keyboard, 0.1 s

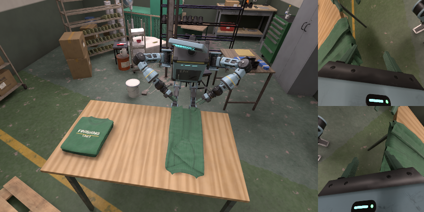R 161 1021 1283, 71 66 -24, 29 -59 -76, 77. L 386 1026 1250, -74 68 0, 57 63 53, 77. Base. Camera 1045, 1 65 76, 100 -1 0

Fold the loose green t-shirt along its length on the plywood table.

R> f1 s2 i1 q3 j1 z4 L> a1 f2 s1 k1 e3 z4
